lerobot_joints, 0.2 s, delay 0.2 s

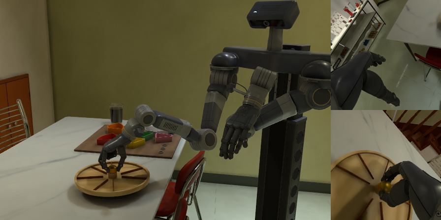R joints -12 44 25 74 -33 -77 21, 632 -295 79, 4 -2 -100, 80 -60 5, 22, tips 16 29 123, 24 65 125, 6 68 123, -10 43 56, -22 42 51. L joints -48 65 48 110 -48 -106 -30, 491 147 243, 0 0 -100, -100 -1 0, 96, tips 15 12 123, 21 -106 124, 4 -106 125, -12 -107 122, -28 -104 102. Torso joints 582. Base. Camera 1372 729 627, -68 -69 -25, -71 70 1
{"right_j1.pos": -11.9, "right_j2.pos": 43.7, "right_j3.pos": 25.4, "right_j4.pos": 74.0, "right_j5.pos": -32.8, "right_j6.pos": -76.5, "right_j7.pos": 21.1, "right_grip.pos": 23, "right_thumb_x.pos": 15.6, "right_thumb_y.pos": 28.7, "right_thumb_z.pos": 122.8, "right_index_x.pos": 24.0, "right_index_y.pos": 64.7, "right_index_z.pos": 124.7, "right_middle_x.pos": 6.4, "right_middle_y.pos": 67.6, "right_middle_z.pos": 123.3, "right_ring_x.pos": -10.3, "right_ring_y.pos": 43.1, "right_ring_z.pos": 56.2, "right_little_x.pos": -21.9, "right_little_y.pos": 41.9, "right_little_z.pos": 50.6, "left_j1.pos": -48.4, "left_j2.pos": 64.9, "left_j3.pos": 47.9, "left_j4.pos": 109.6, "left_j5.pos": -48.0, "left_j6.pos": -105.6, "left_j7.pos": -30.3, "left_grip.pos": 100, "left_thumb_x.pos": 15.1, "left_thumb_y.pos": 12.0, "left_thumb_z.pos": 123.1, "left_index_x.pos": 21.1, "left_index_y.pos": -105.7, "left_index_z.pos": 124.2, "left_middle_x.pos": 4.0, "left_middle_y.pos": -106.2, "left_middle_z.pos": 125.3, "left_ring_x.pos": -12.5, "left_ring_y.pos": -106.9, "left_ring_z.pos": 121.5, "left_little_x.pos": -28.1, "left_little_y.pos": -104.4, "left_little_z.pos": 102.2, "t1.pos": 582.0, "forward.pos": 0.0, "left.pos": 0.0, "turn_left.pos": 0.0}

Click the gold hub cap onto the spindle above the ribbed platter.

{"right_j1.pos": -11.5, "right_j2.pos": 45.0, "right_j3.pos": 25.3, "right_j4.pos": 72.9, "right_j5.pos": -33.0, "right_j6.pos": -78.5, "right_j7.pos": 20.5, "right_grip.pos": 9, "right_thumb_x.pos": 18.8, "right_thumb_y.pos": 58.8, "right_thumb_z.pos": 111.0, "right_index_x.pos": 21.5, "right_index_y.pos": 49.5, "right_index_z.pos": 120.1, "right_middle_x.pos": 5.1, "right_middle_y.pos": 51.4, "right_middle_z.pos": 118.7, "right_ring_x.pos": -10.4, "right_ring_y.pos": 43.4, "right_ring_z.pos": 56.1, "right_little_x.pos": -21.5, "right_little_y.pos": 41.9, "right_little_z.pos": 50.6, "left_j1.pos": -48.4, "left_j2.pos": 65.1, "left_j3.pos": 47.7, "left_j4.pos": 109.6, "left_j5.pos": -48.2, "left_j6.pos": -105.8, "left_j7.pos": -30.3, "left_grip.pos": 100, "left_thumb_x.pos": 15.1, "left_thumb_y.pos": 12.0, "left_thumb_z.pos": 123.1, "left_index_x.pos": 21.1, "left_index_y.pos": -105.7, "left_index_z.pos": 124.2, "left_middle_x.pos": 4.0, "left_middle_y.pos": -106.2, "left_middle_z.pos": 125.3, "left_ring_x.pos": -12.5, "left_ring_y.pos": -106.9, "left_ring_z.pos": 121.5, "left_little_x.pos": -28.1, "left_little_y.pos": -104.4, "left_little_z.pos": 102.2, "t1.pos": 581.2, "forward.pos": 0.2, "left.pos": 0.0, "turn_left.pos": 0.0}
